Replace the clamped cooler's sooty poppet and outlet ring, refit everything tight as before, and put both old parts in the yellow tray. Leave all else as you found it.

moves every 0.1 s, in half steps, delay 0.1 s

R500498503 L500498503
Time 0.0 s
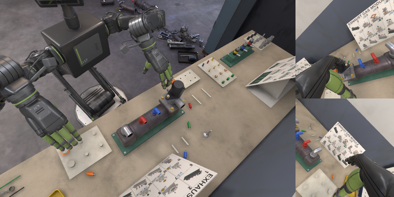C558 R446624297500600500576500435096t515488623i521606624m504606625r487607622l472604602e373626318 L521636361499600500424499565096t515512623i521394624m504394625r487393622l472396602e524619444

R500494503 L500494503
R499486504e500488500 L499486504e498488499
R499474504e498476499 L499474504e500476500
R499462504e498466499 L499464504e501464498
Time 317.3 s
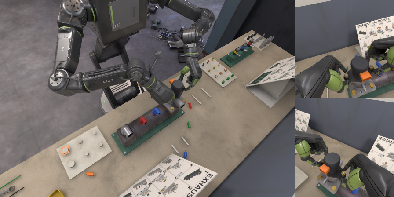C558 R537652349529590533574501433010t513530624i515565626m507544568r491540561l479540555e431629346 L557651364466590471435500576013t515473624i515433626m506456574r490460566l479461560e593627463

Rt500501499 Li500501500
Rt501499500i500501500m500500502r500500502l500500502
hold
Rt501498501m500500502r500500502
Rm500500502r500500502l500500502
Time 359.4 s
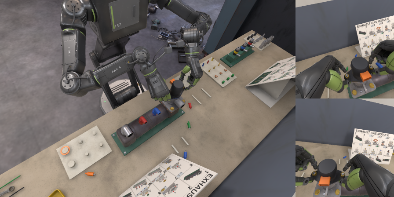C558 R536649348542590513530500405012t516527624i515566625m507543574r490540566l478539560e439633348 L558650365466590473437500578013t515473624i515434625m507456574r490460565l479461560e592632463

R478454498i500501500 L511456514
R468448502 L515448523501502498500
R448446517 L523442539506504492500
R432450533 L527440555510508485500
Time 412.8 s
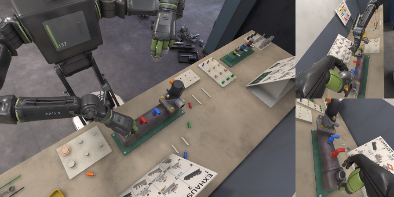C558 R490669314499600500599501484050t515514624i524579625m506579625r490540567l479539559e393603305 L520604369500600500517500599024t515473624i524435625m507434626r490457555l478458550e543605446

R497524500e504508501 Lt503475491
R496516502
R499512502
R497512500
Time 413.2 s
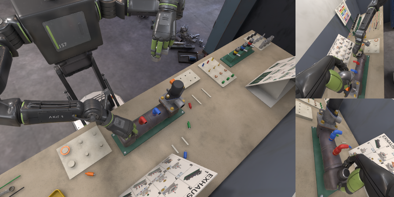C558 R490675314499600500599501484050t515514624i524579625m506579625r490540567l479539559e394606305 L520604369500600500517500599024t515473624i524435625m507434626r490457555l478458550e543605445

hold
R494504501
hold
R496504499500500500500
hold
Rt500501500
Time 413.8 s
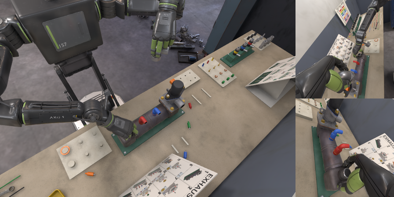C558 R490676314500600500599500484050t515514624i524579625m506579625r490540567l479539559e394606305 L520603369500600500517500599024t515473624i524435625m507434626r490457555l478458550e543605445

R496500499
R496496499
R496492499m500501501
R497488500 Lt504475492m499514494
hold
Rm500499499
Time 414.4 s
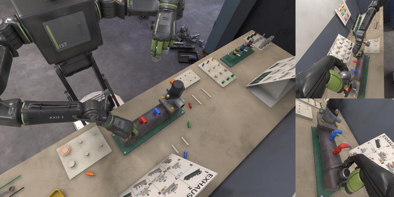C558 R490675314500600500599500484050t515515624i524579625m506580626r490540567l479539559e394606305 L520604369500600500517500599024t516473624i524434625m506434625r490457555l478458550e543605445

Rt500505500i500495500m500494499
hold
Rt500505500i500495500m500495500
Rt500500499i499500500m500500501
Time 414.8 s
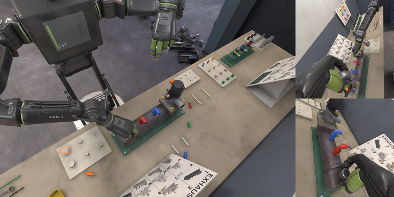C558 R490675314500600500599500484041t515519625i524574625m506574625r490540567l479539559e394606305 L520603369500600500517500599024t516474624i524435625m506434625r490457555l478458550e543605445

Rt500502500i500499500m500499500r500500498l500500499
Rl500500498
Rt500503500r500500497
Ri500498500m500498500r500501498l501501498
hold
Rr500501499
Rt500503500
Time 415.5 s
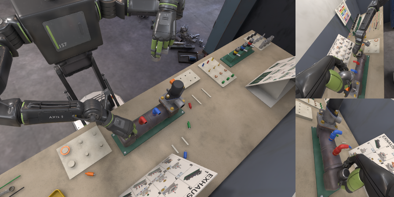C558 R490675314500600500599500484039t515520624i524573625m506574626r490541563l479540557e394606305 L520604369500600500517500599024t516474624i524435625m506434625r490457555l478458550e543605445

Lt501474492
hold
hold
R497490500
R497484500
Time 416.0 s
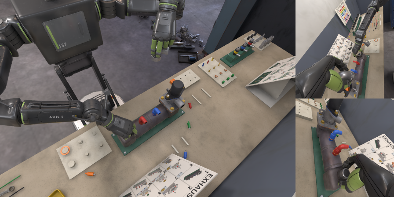C558 R490675314500600500599500484038t515520625i524573625m506574626r490541563l479540557e394605305 L520604369500600500517500599024t515474625i524435625m506434625r490457555l478458550e543605445

R497482500
R497484500
R497488500
hold
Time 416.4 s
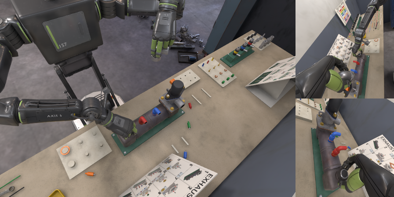C558 R490672314500600500599500484038t515520625i524573625m506574626r490541563l479540557e394604305 L520603369500600500517500599024t515474625i524435625m506434625r490457555l478458550e543605445

hold
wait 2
R497490500
R496484502
R496480502
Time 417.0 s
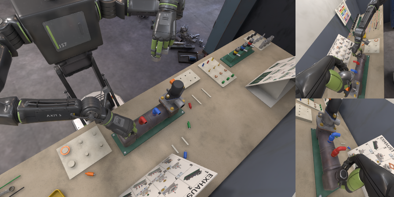C558 R490671314500600500599500484038t515520625i524573625m506574626r490541563l479540557e393604305 L520604369500600500517500599024t515474625i524435625m506434625r490457555l478458550e543605445

R497480500
R497478500
R497474500
R497470500
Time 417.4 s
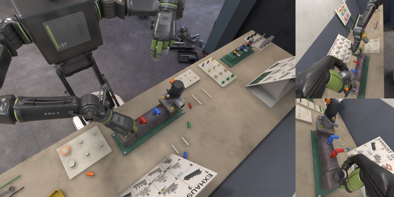C558 R490666314500600500599500484038t515520625i524573625m506574626r490541563l479540557e393601304 L520604369500600500517500599024t515474625i524435625m506434625r490457555l478458550e543605445

R497470500e502478501
R496480502e502482501
Re504496501
R496500502
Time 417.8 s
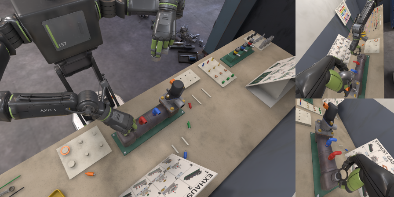C558 R490662314500600500599500484038t515520625i524573625m506574626r490541563l479540557e393598305 L520604369500600500517500599024t515474625i524435625m506434625r490457555l478458550e543605446

hold
hold
R487496487
R474496471
R460494457
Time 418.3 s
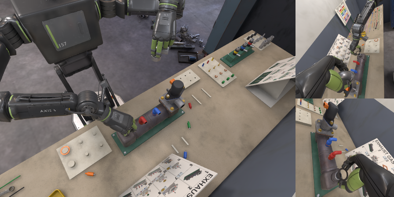C558 R489662312500600500599500484038t515520625i524573625m506574626r490541563l479540557e390598304 L520604369500600500517500599024t515474625i524435625m506434625r490457555l478458550e543605446

R450494447
R447496439
R445498438500502500500
R443500433500508500500e453498498
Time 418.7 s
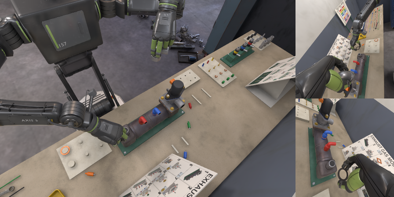C558 R478661300500600500599500484038t515520625i524573625m506574626r490541563l479540557e378600302 L520603369500600500517500599024t515474625i524435625m506434625r490457555l478458550e543605446

R441502429500514500500
R437504426500518500500
R432506422500520500500 L496496502
R430508418500522500500
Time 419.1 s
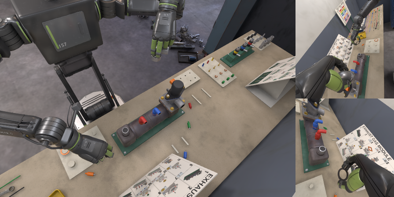C558 R467662286500600500597500475038t515520625i524573625m506574626r490541563l479540557e370600303 L520603369500600500517500599024t515474625i524435625m506434625r490457555l478458550e543605446

R431510416500524500500e463506504
R435510419500524500500e468504505
R433510420500522500500e473508504
R433510420500522500500e475508505
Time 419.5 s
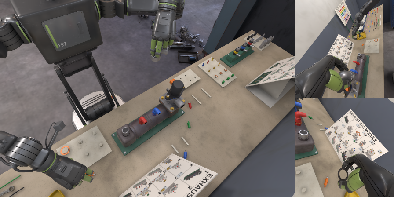C558 R452664268500600500591500458038t515520625i524573625m506574626r490541563l479540557e360602304 L520603369500600500517500599024t515474625i524435625m506434625r490457555l478458550e543605446

R432510419497522500500e482508503 Lt503474491
R435508419497522500500
R435510419500522500500
R438516424500522500500
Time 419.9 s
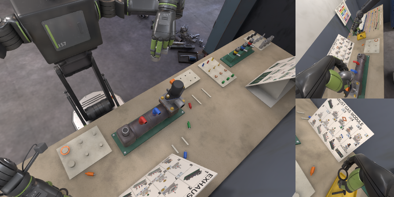C558 R435668247500600500581500442038t515520625i524573625m506574626r490541563l479540557e356605305 L519603369500600500517500599024t516474625i524435625m506434625r490457555l478458550e543605446

R444524432500520500500
R455532441498514499500
R463536450
R470542458499500502500
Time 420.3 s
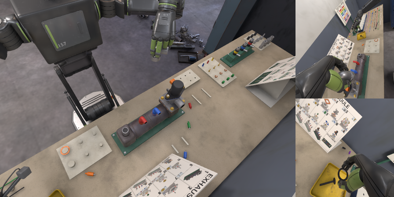C558 R424674233501600500574500432038t515520625i524573625m506574626r490541563l479540557e358610304 L519603369500600500517500599024t516473624i524435625m506434625r490457555l478458550e543605446

R475544461
R481538472
R487526481
R492510491
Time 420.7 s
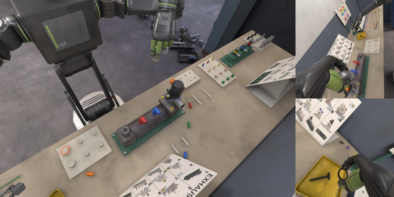C558 R418683225500600500574500433038t515520625i524573625m506574626r490541563l479540557e366617304 L520603369500600500517500599024t516473624i524435625m506434625r490457555l478458550e543605446

R497500500
hold
hold
hold
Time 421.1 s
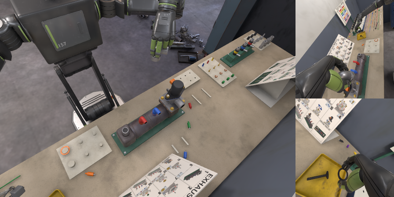C558 R418684224500600500574500433038t515520625i524573625m506574626r490541563l479540557e367618304 L519603369500600500517500599024t516473624i524435625m506434625r490457555l478458550e543605446

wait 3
R501496506
hold
hold
R500498503
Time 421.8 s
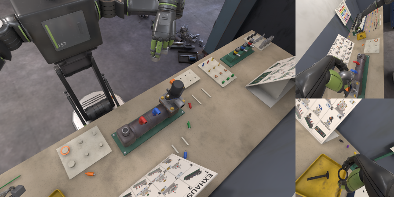C558 R418684224500600500574500433038t515520625i524573625m506574626r490541563l479540557e366618304 L519603369500600500517500599024t516473624i524435625m506434625r490457555l478458550e543605446

hold
R500504503
R500514503
R500528503
R502540501
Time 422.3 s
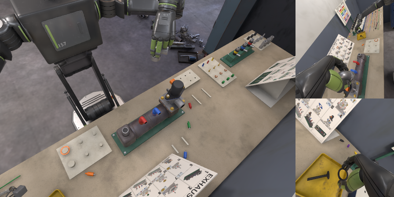C558 R418688224499600500574500433038t515520625i524573625m506574626r490541563l479540557e368620304 L520603369500600500517500599024t516473624i524435625m506434625r490457555l478458550e543605446

R503538503
R502528504
R500520503
R499516504
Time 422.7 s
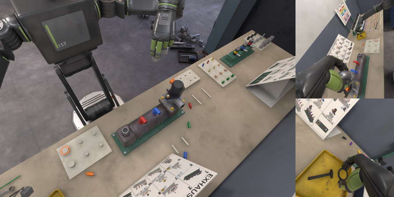C558 R419695224499600500574500433038t515520625i524573625m506574626r490541563l479540557e372624305 L520603369500600500517500599024t516473624i524435625m506434625r490457555l478458550e543605446

R499514504
R499514504
R499510504t500501500i500499500m500499500
Rt499500500i500499500m500499500
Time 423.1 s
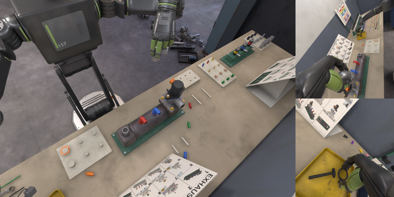C558 R419699224499600500574500433039t515520625i524573625m506574626r490541563l479540557e376627306 L520603369500600500517500599024t516473624i524435625m506434625r490457555l478458550e543605446

Rt500498500i500502500m500502500
Rt500496500i500505500m500505500
hold
Rr500500501l500500501
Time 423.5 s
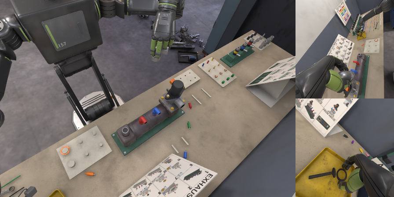C558 R419699224499600500574500433045t515517625i524577625m506576626r490541563l479540557e376627306 L520603369500600500517500599024t516473624i524435625m506434625r490457555l478458550e543605446

hold
hold
Rm500502500
Rm500503500
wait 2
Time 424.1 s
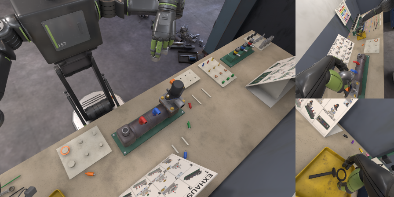C558 R419699224499600500574500433047t515516625i524578625m506577625r490541564l479540557e376627306 L520603369500600500517500599024t516473624i524435625m506434625r490457555l478458550e543605446

hold
Rm500502500
hold
hold
R499486502
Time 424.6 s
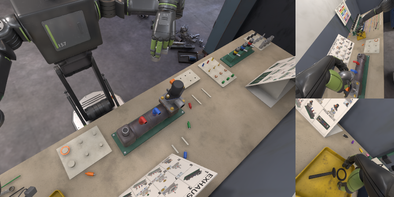C558 R419699224499600500574500433048t515516625i524578625m506579625r490541564l479540557e376627306 L520603369500600500517500599024t516473624i524435625m506434625r490457555l478458550e543605446

R499472502
R497464503m500499500r500500501e478474492
R496460505m500498500r500499501l500499501
R497452503r500499501
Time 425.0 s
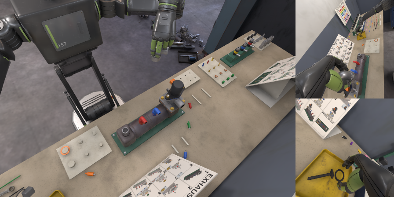C558 R419695224499600500574500433048t515516625i524578625m506580625r490541564l479540557e373624305 L520604369500600500517500599024t516473624i524435625m506434625r490457555l478458550e543605446

R499446504r500500501l500500501
R499440504l500500501
R497438503
R500450503
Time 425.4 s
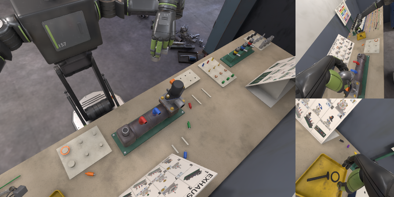C558 R419682224500600500574500433048t515516625i524578625m506578625r491541565l479539559e366615304 L520603369500600500517500599024t516473624i524435625m506434625r490457555l478458550e543605446

R500468503
R500484503
R499492502
Rr500500501
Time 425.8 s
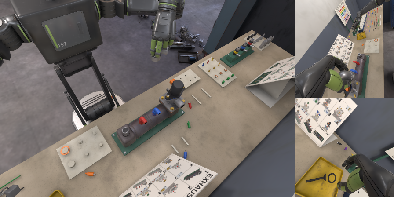C558 R419677224500600500574500433048t515516625i524578625m506578625r491541565l479539559e365613303 L520603369500600500517500599024t516473624i524435625m506434625r490457555l478458550e543605446

hold
hold
R498496522500496500500
R497496542500492500500
R496494566498486499500e434480511
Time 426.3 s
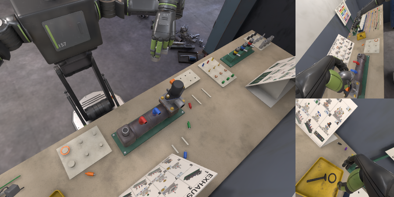C558 R419676225500600500575500433048t515516625i524578625m506578625r491541566l479539559e363613304 L520604369500600500517500599024t516473624i524435625m506434625r490457555l478458550e543605446

R495494589500482500500t500499500m500501500
R494494603501478498500
R493494607501476498500i500501500
R494494609502476501500
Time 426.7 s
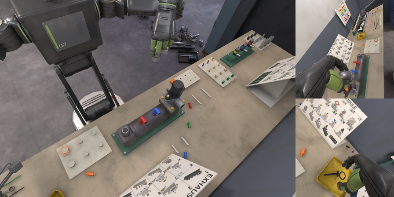C558 R418676246500600499584499446049t515515625i524578625m506579625r491541566l479539559e343608309 L519603369500600500517500599024t516473624i524435625m506434625r490457555l478458550e543605446

R496494610502476501500t500499500
R496494610500476500500e451488525
R494494609500476500500i500501500m500501500
R494494609502476501500
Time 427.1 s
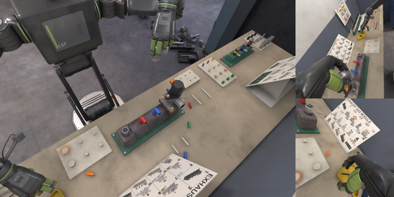C558 R417675269500600499592499461050t515515625i524579625m506579625r491541566l479539559e331606315 L519603369500600500517500599024t516473624i524435625m506434625r490457555l478458550e543605446

R494498609503476500500t500499500m500501500
R495508601503476500500
R495524591500476500500
R497544567500484500500
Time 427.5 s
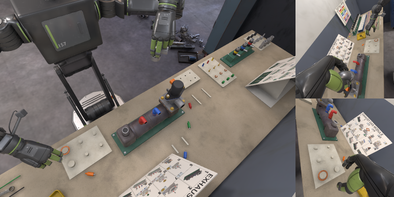C558 R417675290500600500597500476051t515514625i524580625m506580625r491541566l479539559e326607319 L519603369500600500517500599024t516473624i524435625m506434625r490457555l478458550e543605446

R497554542
R499548520 Lt501474491i497514496m500513494
R500536510
R500518503
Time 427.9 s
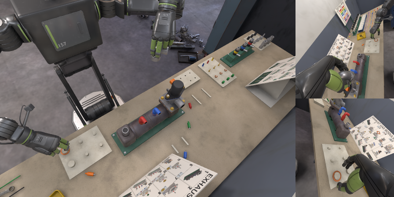C558 R416686300500600500599500483051t515514625i524580625m506580625r491541566l479539559e325609320 L520603369500600500517500599024t515473624i524435625m506434625r490457555l478458550e543605446

hold
hold
hold
hold
R499498502
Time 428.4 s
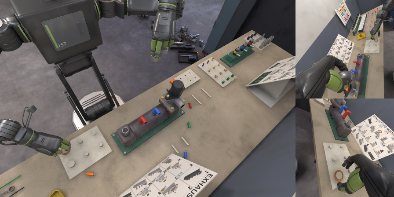C558 R417688300500600500599500483051t515514625i524580625m506580625r491541566l479539559e326610319 L520603369500600500517500599024t515474624i523435625m507434625r490457555l478458550e543605446

hold
R497498500
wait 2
Lt503474491i499513495
hold
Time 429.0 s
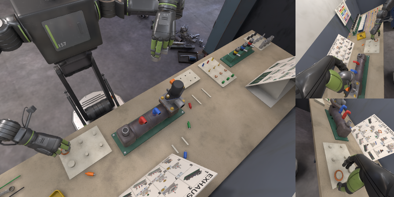C558 R416688300500600500599500483051t515514625i524580625m506580625r491541566l479539559e326610319 L520603369500600500517500599024t515474624i523435625m507434625r490457555l478458550e543605446

R502502501
R503512500
R503524500
R506532499
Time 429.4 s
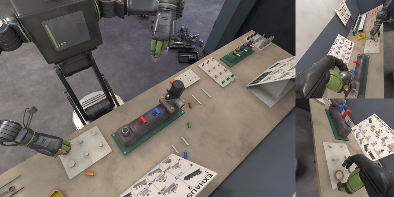C558 R417691299500600500599500483051t515514625i524580625m506580625r491541566l479539559e327611318 L520603369500600500517500599024t515474624i524435625m507434625r490457555l478458550e543605446

R507534498e523506485
R503528500
R500518500
R499516502
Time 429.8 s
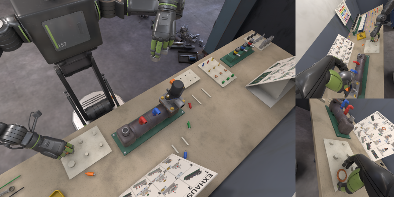C558 R418698299500600500599500483051t515514625i524580625m506580625r491541566l479539559e330612316 L520604369500600500517500599024t515474624i524435625m507434625r490457555l478458550e543605446

R499512502
R500506503 Lt504474491i498512496
hold
hold
